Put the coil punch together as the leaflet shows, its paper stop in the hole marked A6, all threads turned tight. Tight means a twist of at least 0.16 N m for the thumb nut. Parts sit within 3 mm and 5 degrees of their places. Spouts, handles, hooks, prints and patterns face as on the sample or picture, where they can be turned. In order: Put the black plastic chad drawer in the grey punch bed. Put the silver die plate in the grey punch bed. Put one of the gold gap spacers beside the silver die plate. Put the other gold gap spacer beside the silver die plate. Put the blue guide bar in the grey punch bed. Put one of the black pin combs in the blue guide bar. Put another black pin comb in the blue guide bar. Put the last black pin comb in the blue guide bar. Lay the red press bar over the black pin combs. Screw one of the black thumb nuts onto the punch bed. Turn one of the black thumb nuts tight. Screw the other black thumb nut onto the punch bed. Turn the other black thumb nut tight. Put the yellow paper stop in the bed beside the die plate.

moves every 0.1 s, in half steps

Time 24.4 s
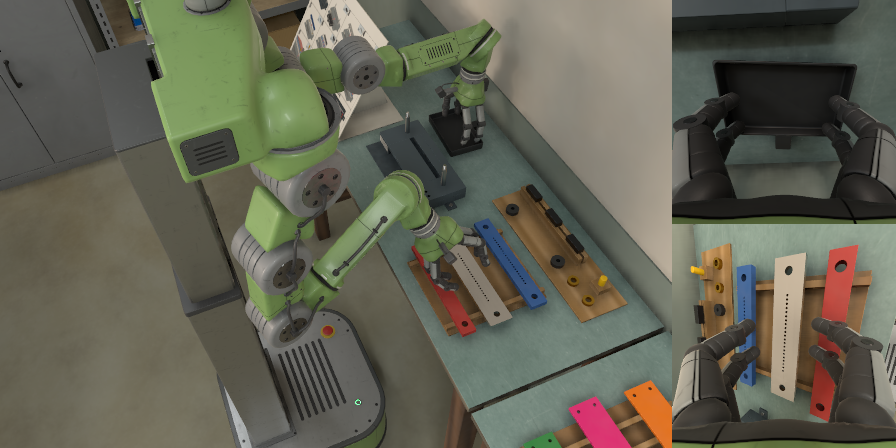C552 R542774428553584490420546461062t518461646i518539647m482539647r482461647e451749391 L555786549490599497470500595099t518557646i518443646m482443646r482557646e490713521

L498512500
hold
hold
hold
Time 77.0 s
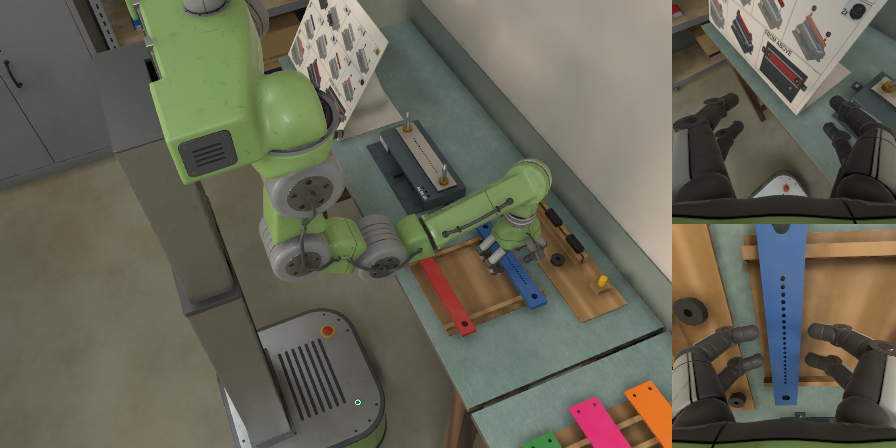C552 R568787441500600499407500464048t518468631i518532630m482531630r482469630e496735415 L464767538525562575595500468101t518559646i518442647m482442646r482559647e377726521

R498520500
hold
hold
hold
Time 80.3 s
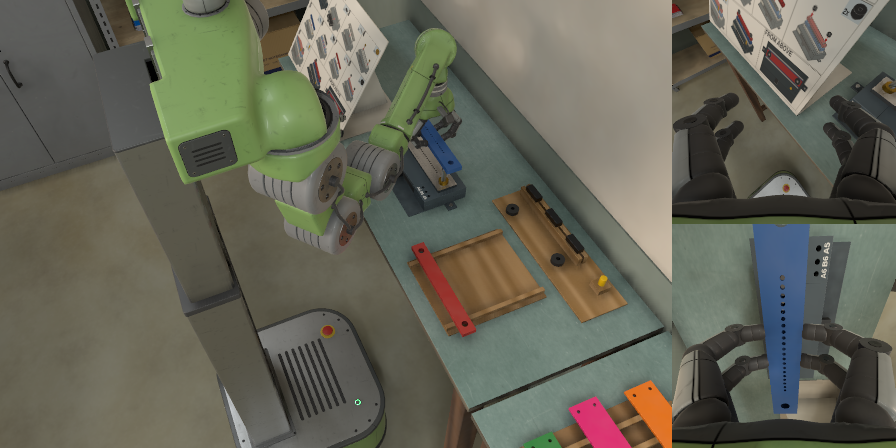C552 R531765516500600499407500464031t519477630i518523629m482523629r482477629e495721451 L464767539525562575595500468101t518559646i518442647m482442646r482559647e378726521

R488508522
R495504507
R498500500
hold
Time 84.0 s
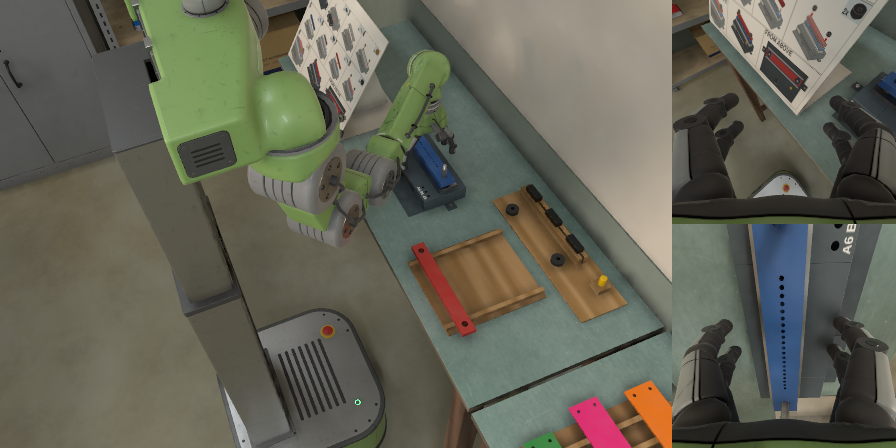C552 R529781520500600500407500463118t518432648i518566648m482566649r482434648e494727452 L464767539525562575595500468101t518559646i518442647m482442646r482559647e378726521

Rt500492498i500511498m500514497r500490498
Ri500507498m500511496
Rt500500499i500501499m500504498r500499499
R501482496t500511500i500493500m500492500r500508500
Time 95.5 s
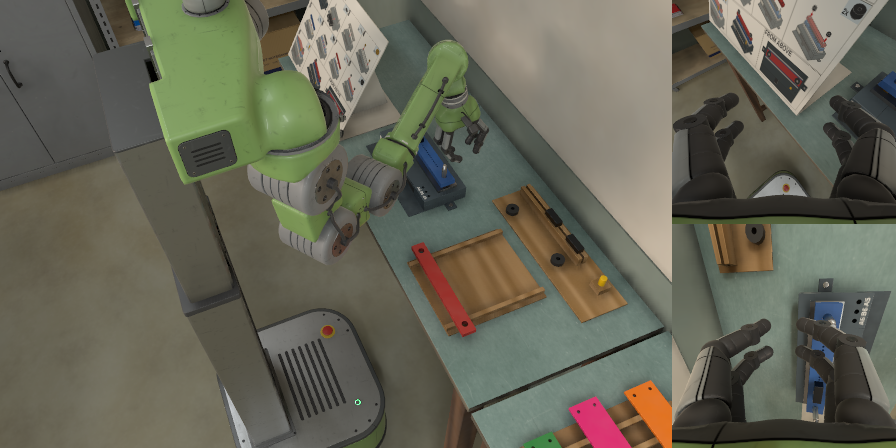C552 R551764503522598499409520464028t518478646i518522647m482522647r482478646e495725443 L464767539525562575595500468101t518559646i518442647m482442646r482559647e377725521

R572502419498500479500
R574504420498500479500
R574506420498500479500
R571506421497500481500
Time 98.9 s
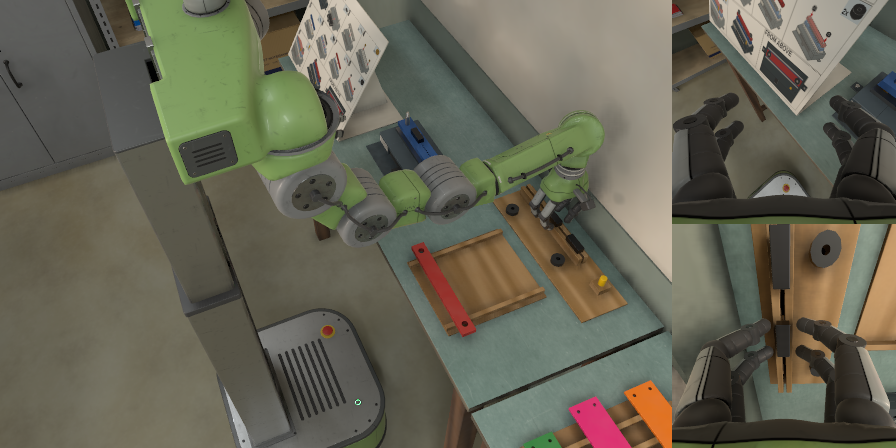C552 R596782466500600500407500464028t518478646i518522647m482522647r482478646e527717433 L464767539525561575595500468101t518559646i518442647m482442646r482559647e377725521

hold
hold
hold
R498500500
hold
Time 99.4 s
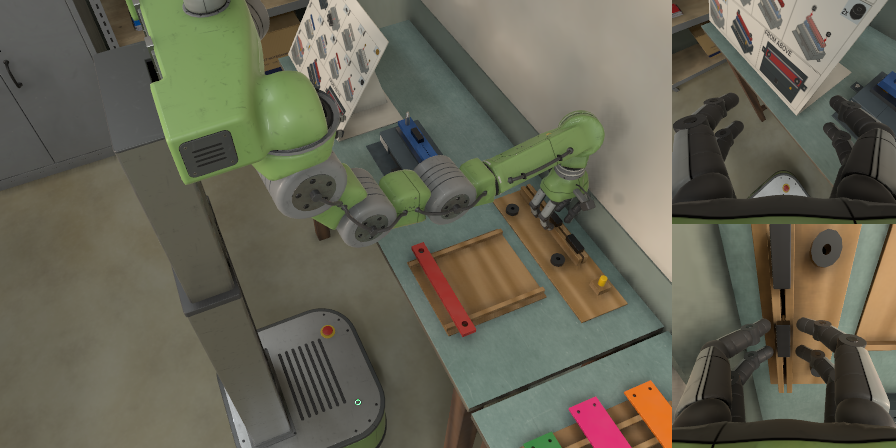C552 R597782466500600500407500464028t518478646i518522647m482522647r482478646e527717433 L464767539525562575595500468101t518559646i518442647m482442646r482559647e377725521

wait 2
Rt500504500i500495500m500495500r500505500
hold
Rt500504500i500495500m500495500
Rt500504500i500495500m500495500r500505500
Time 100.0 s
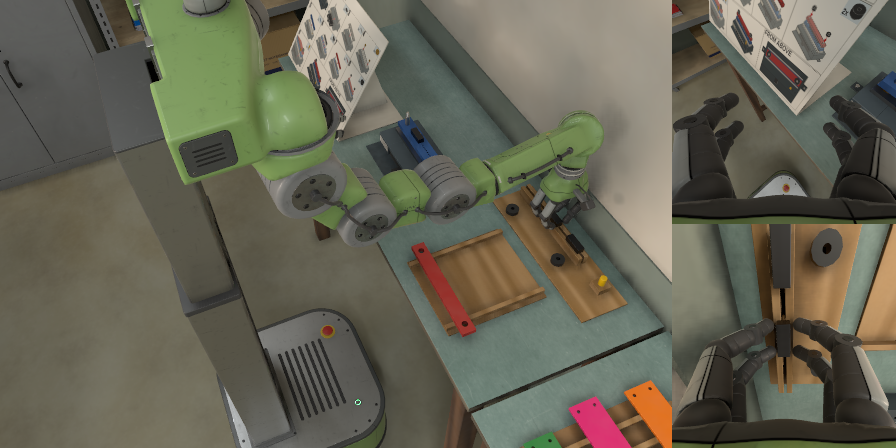C552 R597782467500600500407500464021t518482646i518518647m482518647r482482647e527717433 L464767539525562575595500468101t518559646i518442647m482442646r482559647e377725521

Rt500504500i500495500m500495500r500505500
Rt500504500i500495500m500495500r500505500
Rt500502500i500498500m500499500r500500499
Rt500505498i500491496m500491496r500509496
Rt500511495i500483492m500482492r500517492
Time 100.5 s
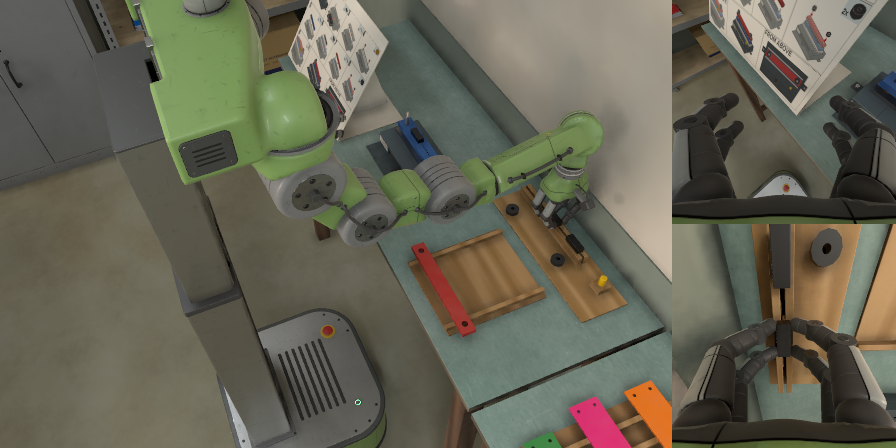C552 R596782467500600500407500464012t518485646i518514646m482514646r482486646e527717433 L464767539525562575595500468101t518559646i518442647m482442646r482559647e377725521

Rt500515492i500477488m500477488r500524489
R498488498t500515493i500478489m500478489
R498468498r500522490
R498450500t500514494i500479490
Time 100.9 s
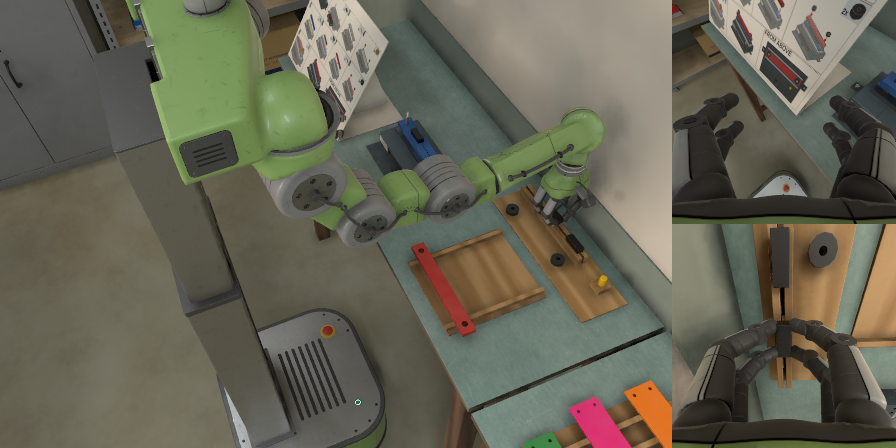C552 R596778467500600500407500464011t518487646i518513646m482513646r482487646e526717433 L464767539525562575595500468101t518559646i518442647m482442646r482559647e377725521

R495438503
R479430514
R458426531
R437434547
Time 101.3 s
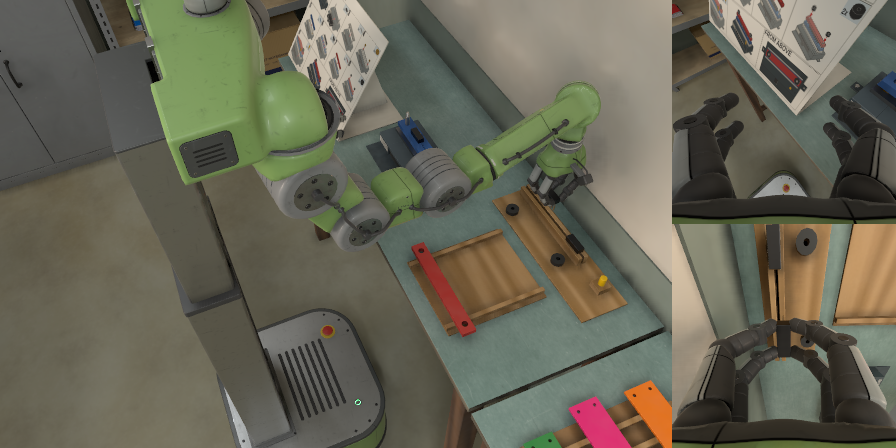C552 R593766470501600500407501464011t518487646i518513646m482513646r482487646e524713434 L464767539525562575595500468101t518559646i518442647m482442646r482559647e377725521

R420450561e457486523 Le500502498
R411468567
R408482571
R408494571
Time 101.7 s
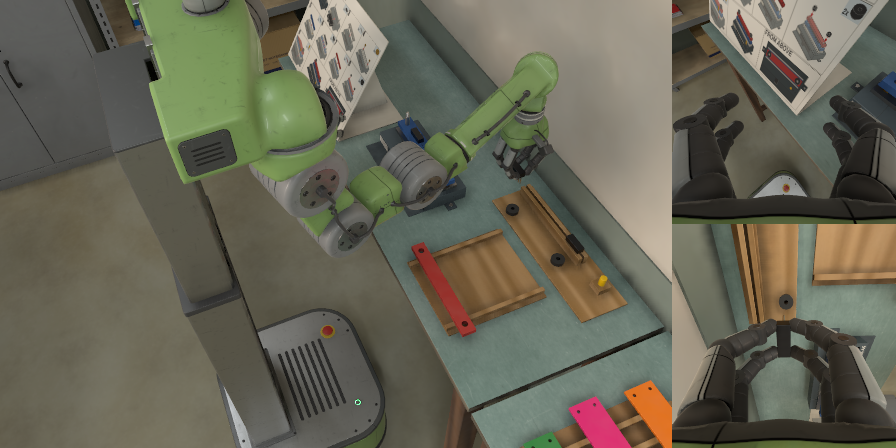C552 R573759485501600500407501464011t518487646i518513646m482513646r482487646e514713438 L464767539525562575595500468101t518559646i518442647m482442646r482559647e377726521

R408502571
R408506569
R408510569
R411514567
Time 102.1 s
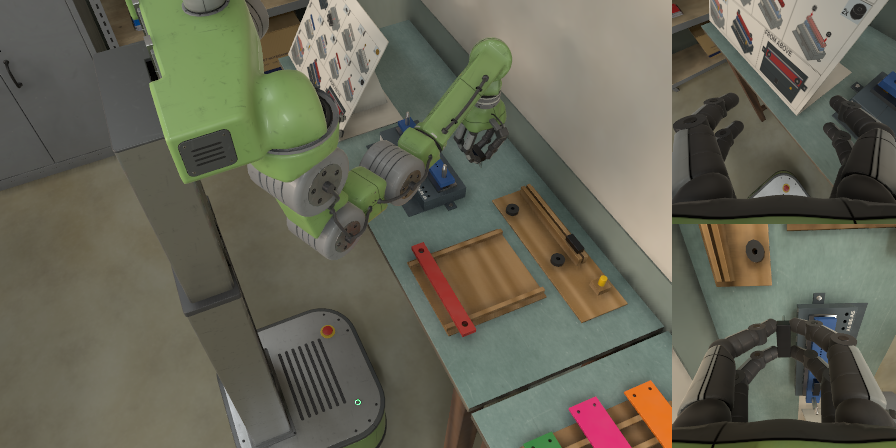C552 R554760500501600500407501464011t518487646i518513646m482513646r482487646e505716443 L464767539525562575595500468101t518559646i518442647m482442646r482559647e377726521

R410516569
R411518567
R413518565
R425518555
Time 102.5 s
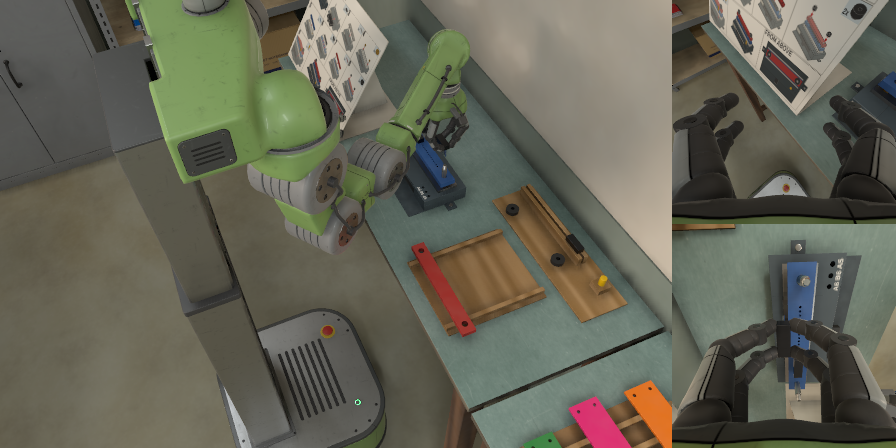C552 R536765514501600499407501464011t518487646i518513646m482513646r482487646e497719450 L464767539525562575595500468101t518559646i518442647m482442646r482559647e377726521

R442514540
R463510526
R479504513
R491500504
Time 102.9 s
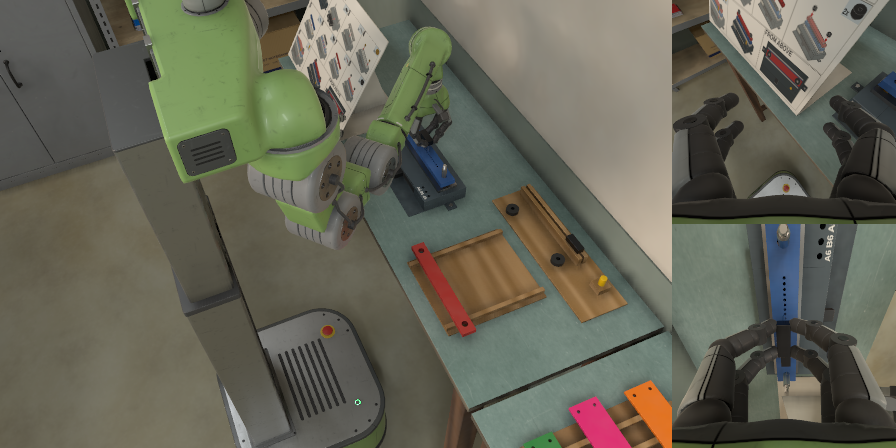C552 R529766520501600500407501464011t518487646i518513646m482513646r482487646e494720453 L464767539525562575595500468101t518559646i518442647m482442646r482559647e378726521

hold
hold
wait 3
R499504496
R499508494
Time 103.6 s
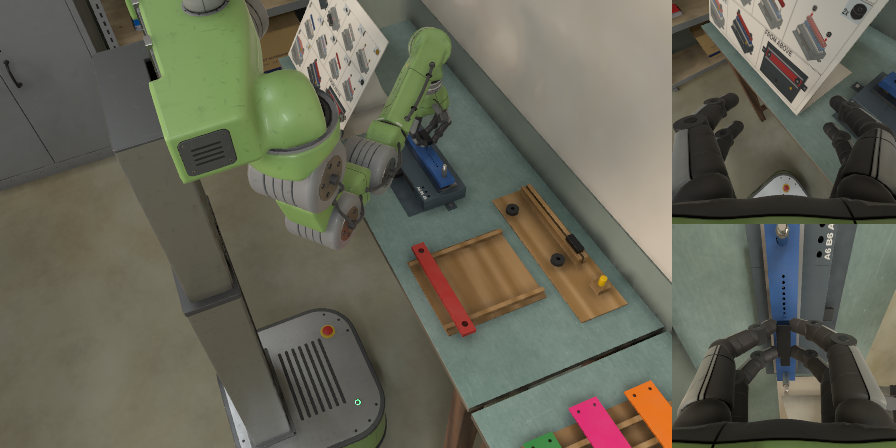C552 R529767520500600500407500464011t518487646i518513646m482513646r482487646e494720453 L464767539525562575595500468101t518559646i518442647m482442646r482559647e378726521

R499510494
R499508496
R498504498
hold
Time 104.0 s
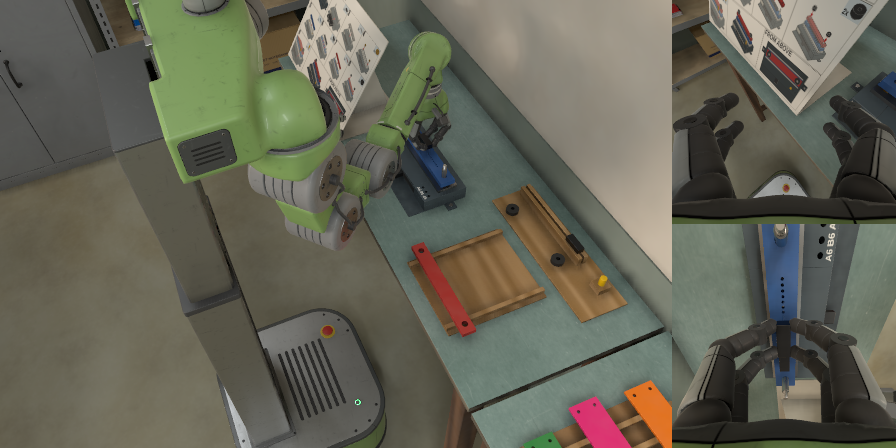C552 R529769519500600500407500464011t518487646i518513646m482513646r482487646e494721452 L464767539525562575595500468101t518559646i518442647m482442646r482559647e378726521

hold
hold
R498512498
R498524498
R498526498
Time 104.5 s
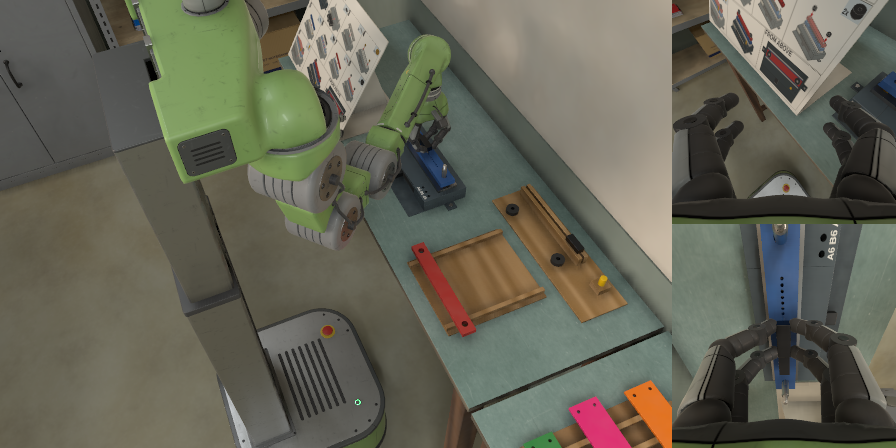C552 R529772519500600500407500464011t518487646i518513646m482513646r482487646e494722452 L464767539525562575595500468101t518559646i518442647m482442646r482559647e378726521

R500516498
hold
R498502498
R498500498
hold
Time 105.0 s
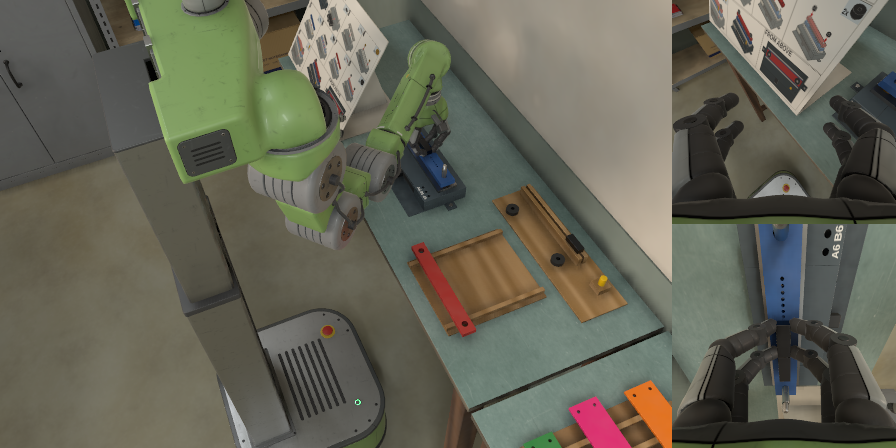C552 R529774519500600500407500464011t518487646i518513646m482513646r482487646e494723452 L464767539525562575595500468101t518559646i518442647m482442646r482559647e378726521

Rt500511495i500484493m500483493r500516493
Rt500504499i500494498m500494498r500506498
R498498498t500499500i500501500m500501500r500499500
Rt500499500r500499500
R501494496t500498500i500502500m500502500r500499500
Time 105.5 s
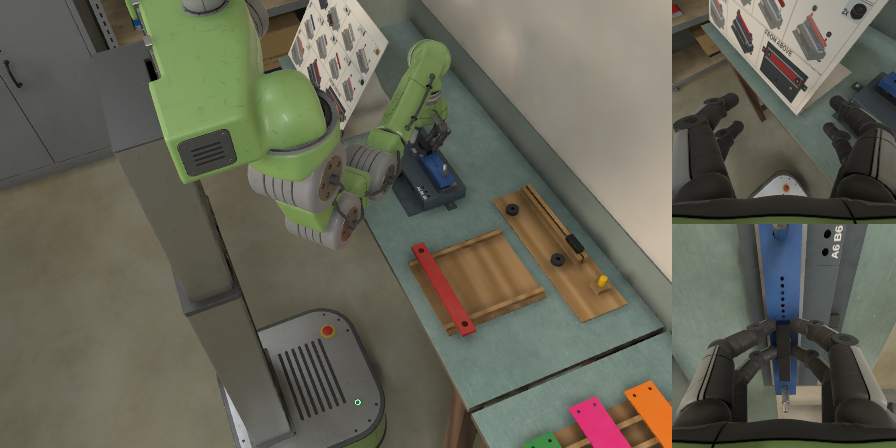C552 R529774519500600500407500464015t518484646i518515646m482514646r482484646e494723452 L464767539525562575595500468101t518559646i518442647m482442646r482559647e378726521

R503476492t500498500i500502500m500502500r500498500
R511456486501500496500t500495500i500506500m500506500r500495500
R531446463499500492500i500506500m500506500r500495500
R552448438496500487500r500496500
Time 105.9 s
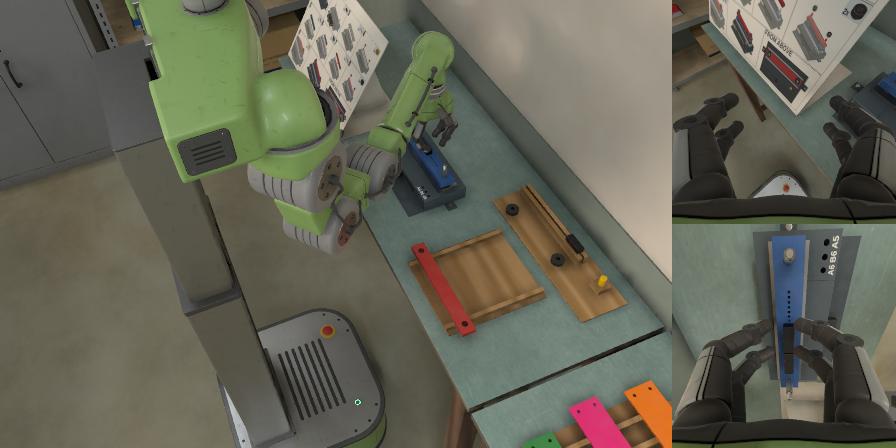C552 R534765515504600500407504464025t518480646i518520646m482520646r482480646e494721450 L464767539525562575595500468101t518559646i518442647m482442646r482559647e378726521

R567460421495500485500t500498500
R572476416495500483500
R577490412495500481500r500499500
R579498413495500481500
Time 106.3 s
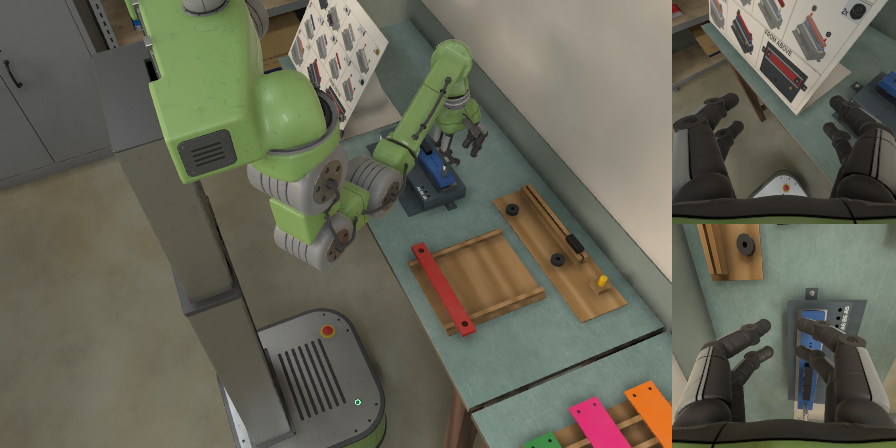C552 R547761500515599498408513463027t518478646i518521646m482521646r482479646e495722441 L464767539525562575595500468101t518559646i518442647m482442646r482559647e378726521

R577502412493500481500
R577504412493500481500
R577508412495500481500
R577512412495502481500
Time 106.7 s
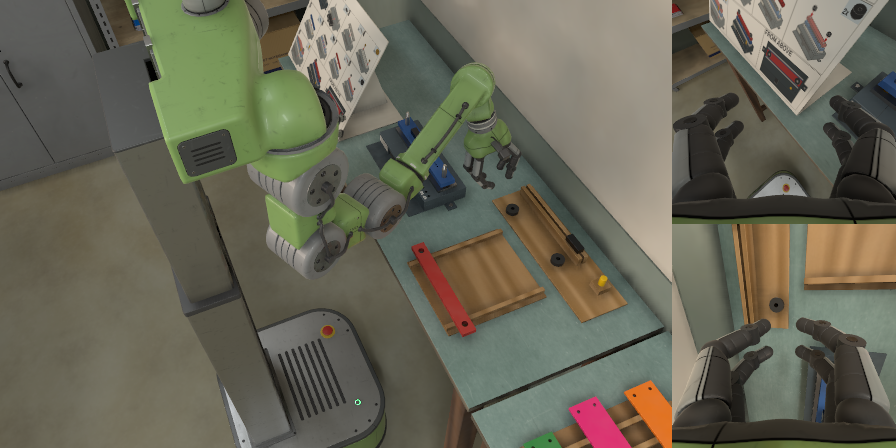C552 R566762480529596494411525463028t518478646i518521646m482521646r482478646e496726433 L464767539525562575595500468101t518559646i518442647m482442646r482559647e377726521

R575514412495502481500
R575514412495500481500
R575516414495500481500
R575518414495500481500
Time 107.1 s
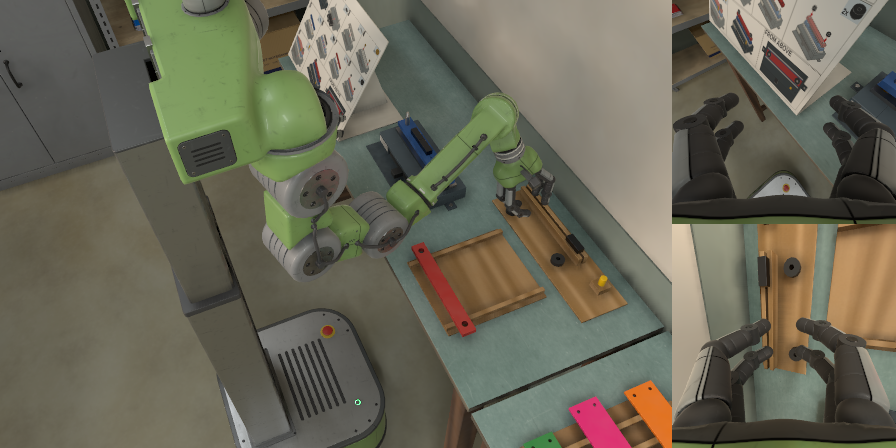C552 R580765464539592491414534462028t518478646i518521646m482521646r482478646e496731425 L464767539525562575595500468101t518559646i518442647m482442646r482559647e377726521

R574520416495500481500
R569520421495500481500
R557514435497500483500
R541510453498500487500
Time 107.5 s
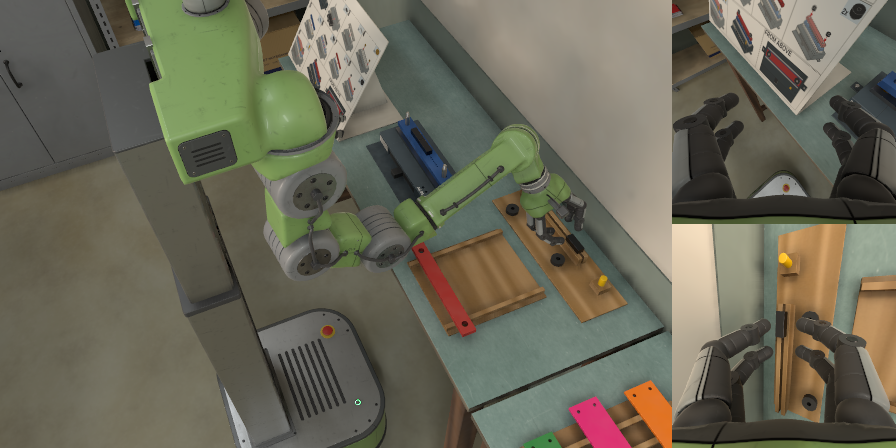C552 R596769447551585489419543461028t518478646i518521646m482521646r482478646e497734420 L464767538525562575595500468101t518559646i518442647m482442646r482559647e377726521

R523506472
R513504486499500496500
hold
hold
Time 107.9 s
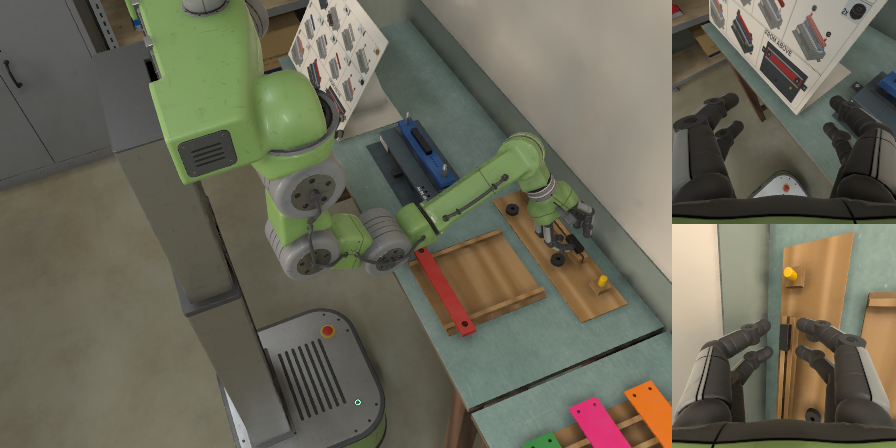C552 R598770444553584488420545461028t518478646i518521646m482521646r482478646e498735419 L464767538525562575595500468101t518559646i518442647m482442646r482559647e377726521

hold
hold
hold
R502502500501500506500
R506504501503500515500
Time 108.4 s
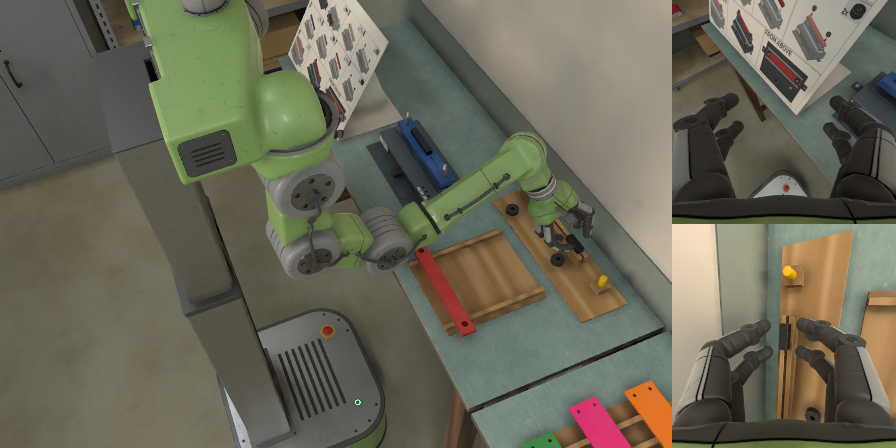C552 R599771444551586489419543461028t518478646i518521646m482521646r482478646e498735419 L464767538525561575595500468101t518559646i518442647m482442646r482559647e377726521

R509508504506500523500
R511512506507500530500
R513514506508500534500
R515514507510502536500
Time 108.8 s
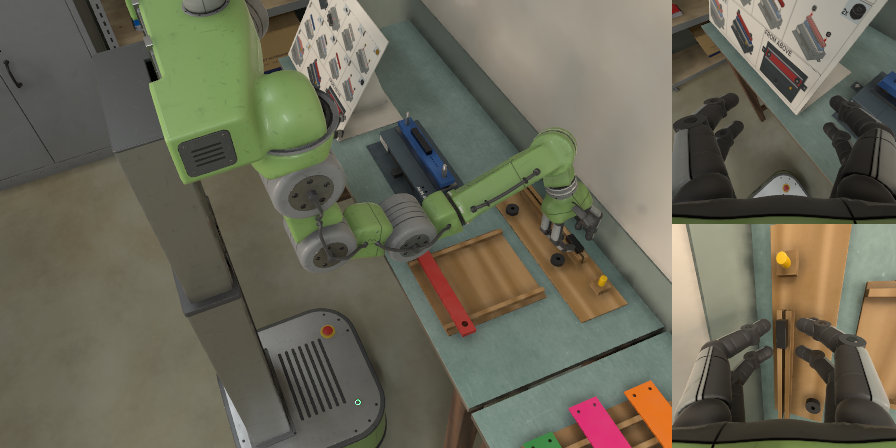C552 R600773446534594492412529462028t518478646i518521646m482521646r482478646e509729422 L464767539525561575595500468101t518559646i518442647m482442646r482559647e377726521

R515514507509502538500
R513514506508500536500
R511516506508500532500
R509518504507500528500
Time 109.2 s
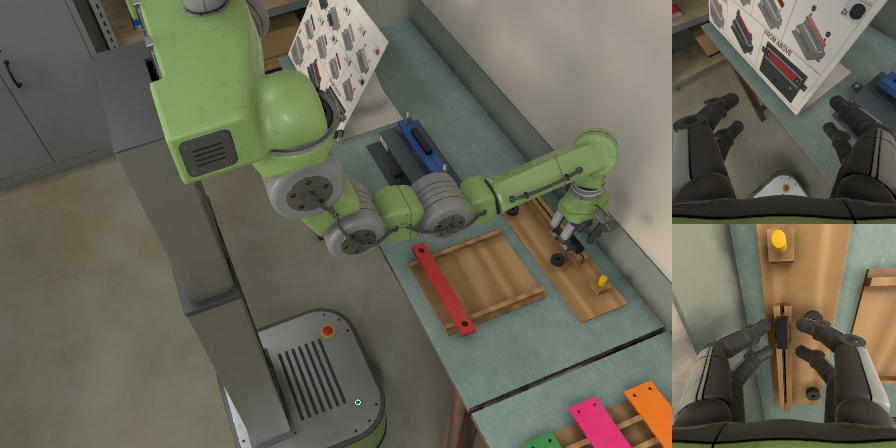C552 R603778448506600498407505464028t518478646i518521646m482521646r482478646e525719424 L464767539525561575595500468101t518559646i518442647m482442646r482559647e377726521

R506522503505500517500
R502526500503500507500
R498520498
R498506498500500500500
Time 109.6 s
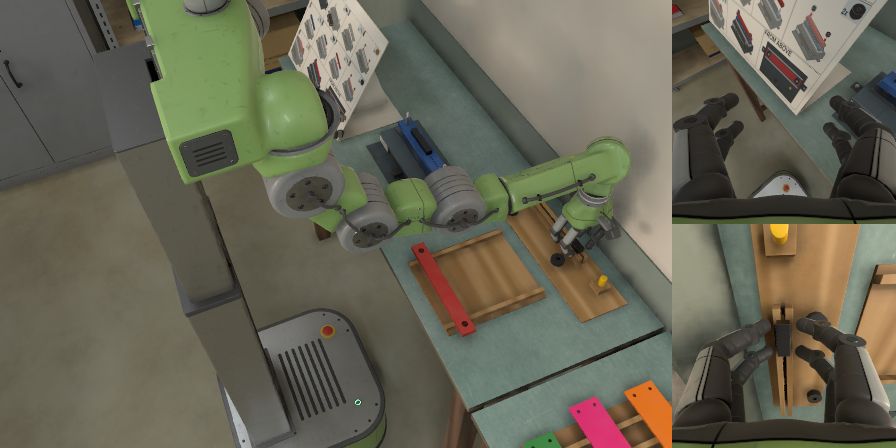C552 R604782448500600500407500464028t518478646i518521646m482521646r482478646e530716425 L464767539525562575595500468101t518559646i518442647m482442646r482559647e377725521

hold
R498498500
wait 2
Rt500504500i500496500m500496500r500504500
hold
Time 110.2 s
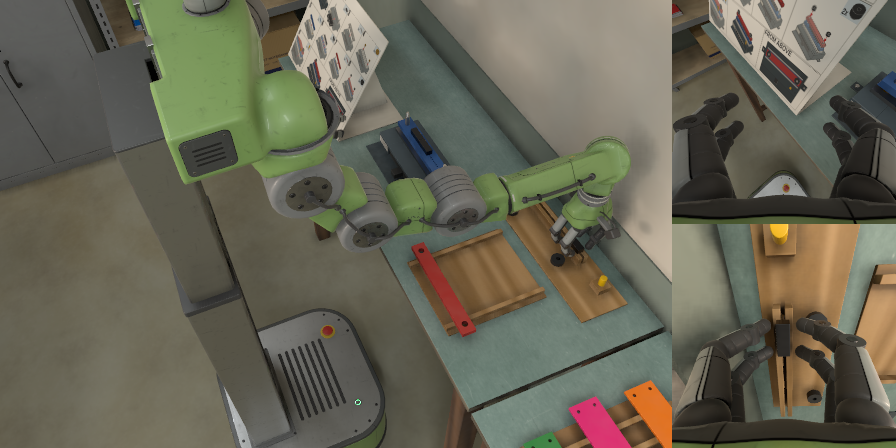C552 R604782448500600500407500464026t518479646i518521646m482521646r482479646e530716425 L464767539525562575595500468101t518559646i518442647m482442646r482559647e377725521

Rt500504500i500496500m500496500r500504500
Rt500504500i500496500m500496500r500504500
Rt500504500i500496500m500496500r500504500
Rt500504500i500496500m500496500r500504500
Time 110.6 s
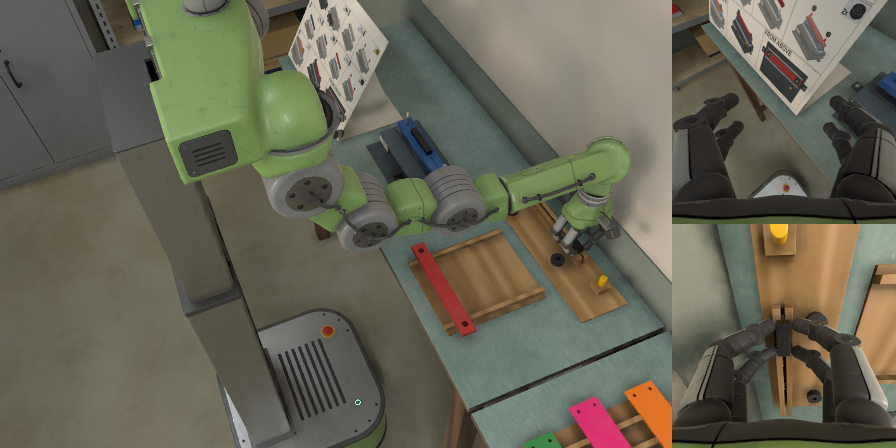C552 R604782448500600500407500464016t518484646i518516646m482516646r482484646e530716425 L464767539525562575595500468101t518559646i518442647m482442646r482559647e377725521

Rt500504500i500496500m500496500r500505500
Rt501500500i500499500m500499500r500501500
Rt500506497i500491496m500491496r500509496
Rt500512495i500482492m500482492r500517492
Rt500516493i500477489m500478489r500522489
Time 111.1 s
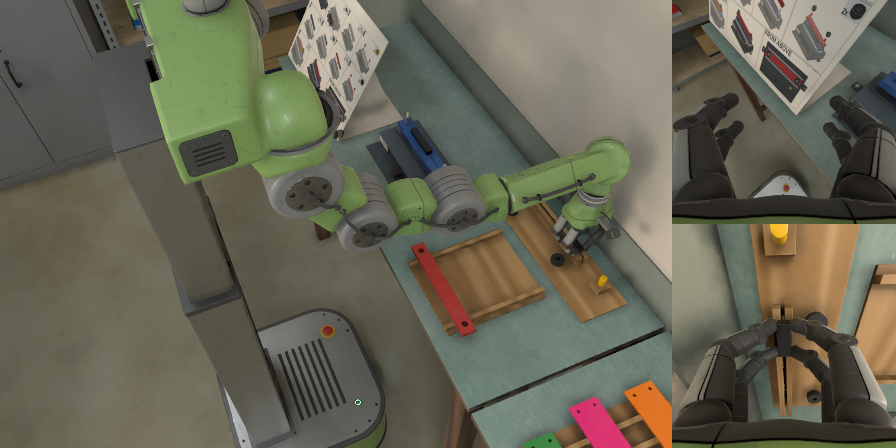C552 R604782448500600500407500464011t518487646i518513646m482513646r482486646e530716425 L464767539525562575595500468101t518559646i518442647m482442646r482559647e377725521

Ri500479490
R498488500i500479490
R498472500
R496454499
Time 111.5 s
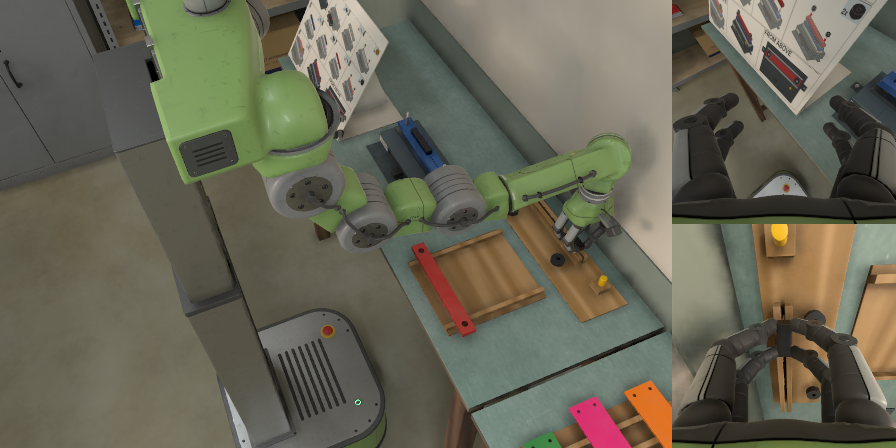C552 R604779448500600500407500464011t519487646i518513646m482513646r482487646e530715425 L464767539525562575595500468101t518559646i518442647m482442646r482559647e377725521

R493442503
R481434513e489474504 Le500502498
R464428528
R447428543
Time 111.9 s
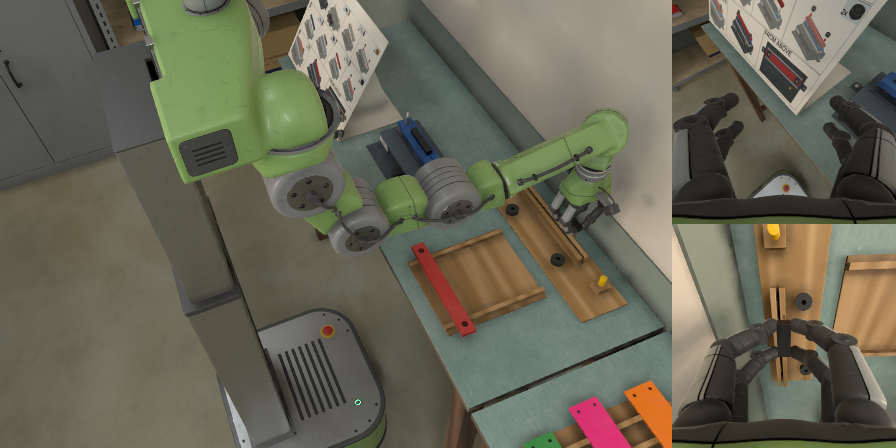C552 R600767451501600500407500464011t519487646i518513646m482513646r482487646e527711426 L464767538525561575595500468101t518559646i518442647m482442646r482559647e377726521

R435436555
R426446562
R421458565
R419468567
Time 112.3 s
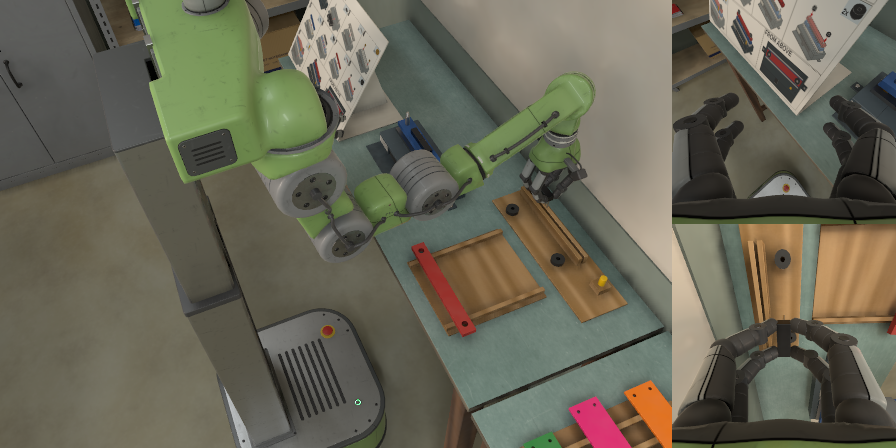C552 R584755465501600500407501464011t519487646i518513646m482513646r482487646e518710430 L464767539525562575595500468101t518559646i518442647m482442646r482559647e377726521

R416480568
R416488570
R416494570
R416496570
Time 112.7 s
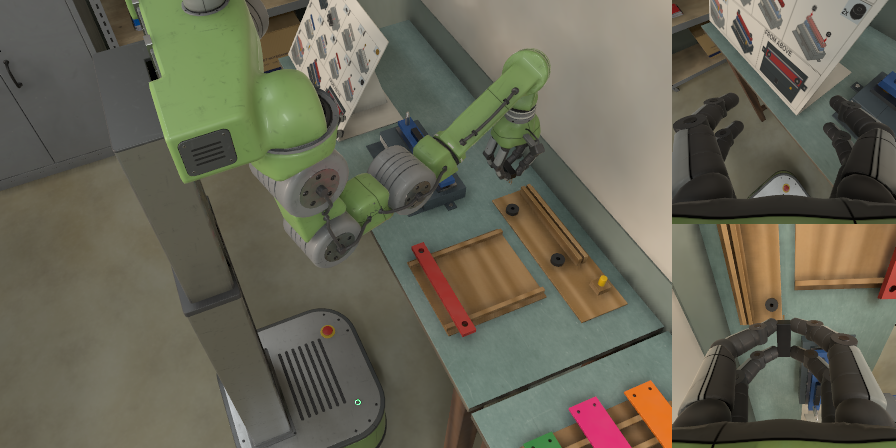C552 R569753478501600500407501464011t519487646i518513646m482513646r482487646e509711434 L464767539525562575595500468101t518559646i518442647m482442646r482559647e377726521

R416496570
R416498568
R416498568
R415504568
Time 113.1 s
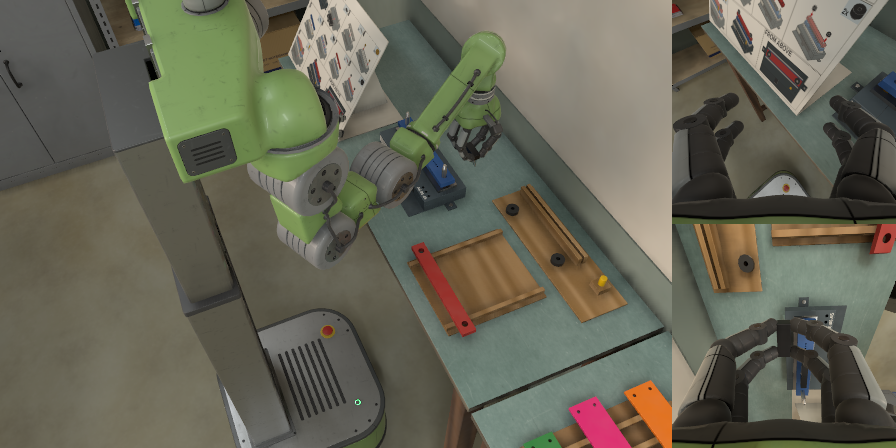C552 R550753495500600499407500464011t519487646i518513646m482513646r482487646e501712439 L464767539525562575595500468101t518559646i518442647m482442646r482559647e377726521

R416508568
R426524562
R438546552
R455556535
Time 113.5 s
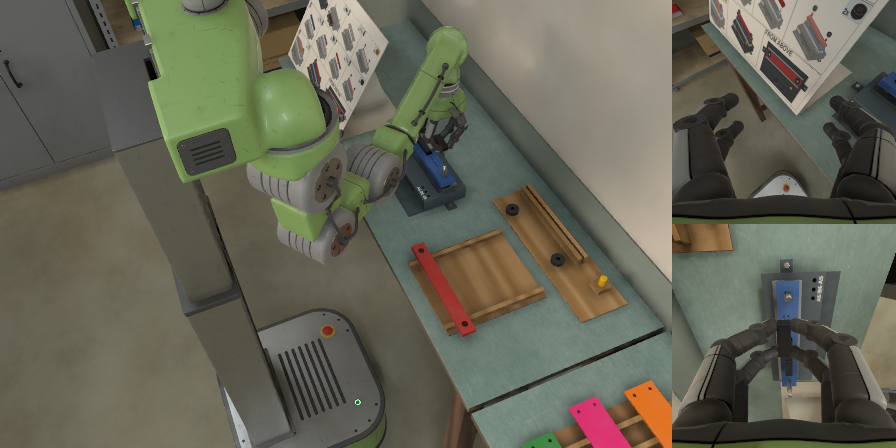C552 R535760507500600499407500464011t519487646i518513646m482513646r482487646e495717445 L464767539525562575595500468101t518559646i518442647m482442646r482559647e377726521

R477550516
R491536504
R498520498
R498508498
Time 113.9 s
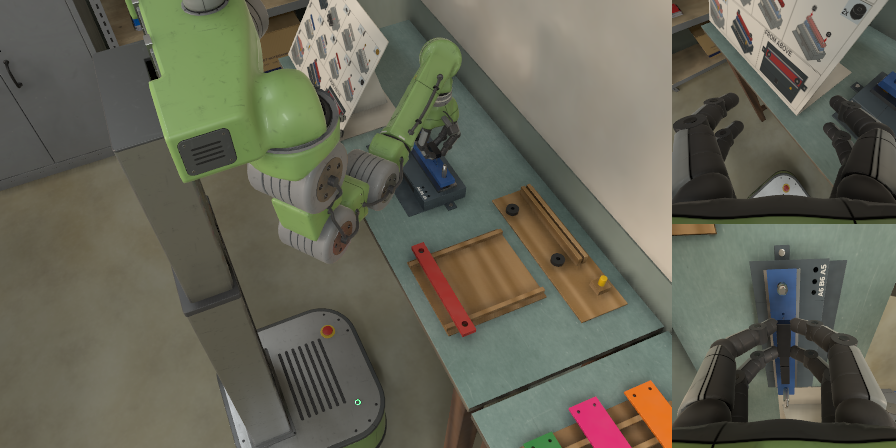C552 R533766509500600499407500464011t519487646i518513646m482513646r482487646e494722445 L464767539525562575595500468101t518559646i518442647m482442646r482559647e378726521

hold
hold
hold
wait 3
R500502498500498500500
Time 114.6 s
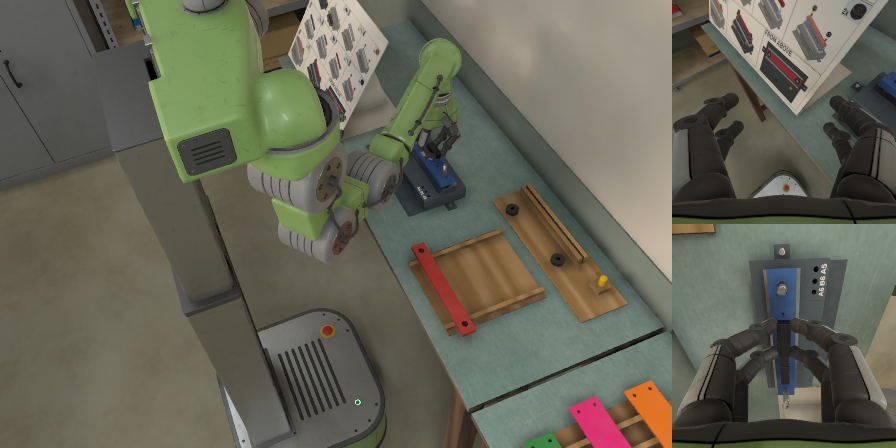C552 R533767509500600500407500464011t519487646i518513646m482513646r482487646e494722445 L464767539525562575595500468101t518559646i518442647m482442646r482559647e378726521

R500506498500496500500
R500510498500496500500
R500510498
hold
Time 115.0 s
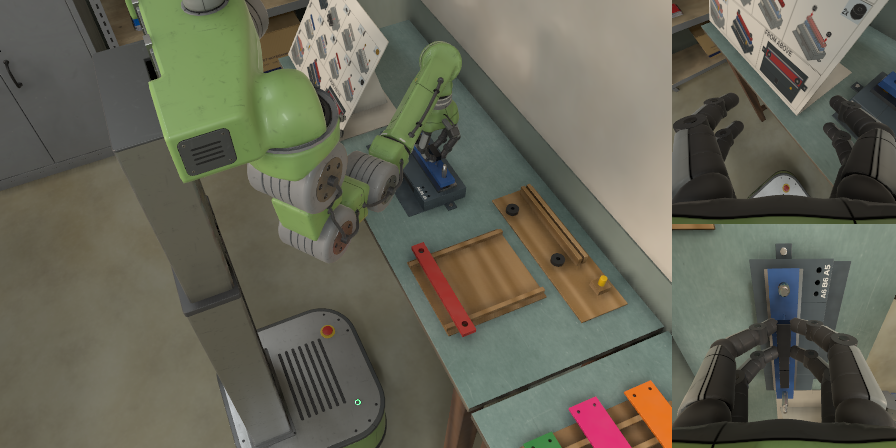C552 R533769509500600499407500462011t519487646i518513646m482513646r482487646e494723445 L464767539525562575595500468101t518559646i518442647m482442646r482559647e378726521

R498500498i501479490m501480491r501520491
hold
hold
R498512498
R498524498
